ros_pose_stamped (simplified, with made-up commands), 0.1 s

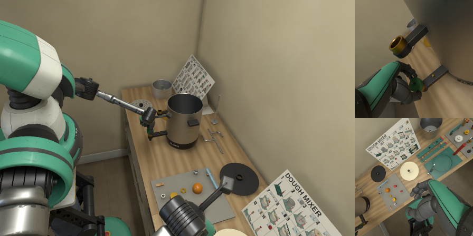R 377 -339 467, 5 79 -61, 48 -56 -68, 30, tips 15 24 125, 24 69 125, 6 69 125, -10 40 66, -22 39 60. L 417 354 120, 0 1 -100, -9 -100 -1, 37, tips 15 -20 125, 24 -72 125, 6 -72 125, -10 -41 66, -22 -39 60. Base. Camera 215 -615 1034, 27 72 -64, 95 -30 6
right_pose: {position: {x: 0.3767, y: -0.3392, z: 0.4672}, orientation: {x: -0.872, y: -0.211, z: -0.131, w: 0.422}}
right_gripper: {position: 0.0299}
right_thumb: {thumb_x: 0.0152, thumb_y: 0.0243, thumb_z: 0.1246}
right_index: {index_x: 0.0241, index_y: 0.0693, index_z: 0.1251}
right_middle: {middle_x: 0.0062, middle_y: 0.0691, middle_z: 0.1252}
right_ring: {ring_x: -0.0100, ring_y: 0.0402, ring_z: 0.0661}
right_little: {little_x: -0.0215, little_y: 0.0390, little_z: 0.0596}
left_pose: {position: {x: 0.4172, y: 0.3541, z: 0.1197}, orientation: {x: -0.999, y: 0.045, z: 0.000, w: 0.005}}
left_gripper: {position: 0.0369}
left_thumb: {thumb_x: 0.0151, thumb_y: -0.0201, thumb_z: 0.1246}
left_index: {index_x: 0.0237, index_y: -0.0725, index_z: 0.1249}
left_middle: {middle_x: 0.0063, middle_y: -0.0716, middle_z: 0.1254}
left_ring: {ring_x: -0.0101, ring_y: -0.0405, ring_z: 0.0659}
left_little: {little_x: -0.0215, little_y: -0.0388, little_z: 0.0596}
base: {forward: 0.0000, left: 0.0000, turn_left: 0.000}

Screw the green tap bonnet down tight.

right_pose: {position: {x: 0.3766, y: -0.3389, z: 0.4670}, orientation: {x: -0.872, y: -0.211, z: -0.131, w: 0.421}}
right_gripper: {position: 0.0296}
right_thumb: {thumb_x: 0.0154, thumb_y: 0.0243, thumb_z: 0.1247}
right_index: {index_x: 0.0241, index_y: 0.0693, index_z: 0.1250}
right_middle: {middle_x: 0.0062, middle_y: 0.0692, middle_z: 0.1252}
right_ring: {ring_x: -0.0101, ring_y: 0.0402, ring_z: 0.0653}
right_little: {little_x: -0.0213, little_y: 0.0390, little_z: 0.0598}
left_pose: {position: {x: 0.4173, y: 0.3540, z: 0.1194}, orientation: {x: -0.998, y: 0.062, z: 0.000, w: 0.005}}
left_gripper: {position: 0.0353}
left_thumb: {thumb_x: 0.0148, thumb_y: -0.0188, thumb_z: 0.1245}
left_index: {index_x: 0.0237, index_y: -0.0694, index_z: 0.1259}
left_middle: {middle_x: 0.0063, middle_y: -0.0696, middle_z: 0.1254}
left_ring: {ring_x: -0.0101, ring_y: -0.0405, ring_z: 0.0661}
left_little: {little_x: -0.0213, little_y: -0.0388, little_z: 0.0596}
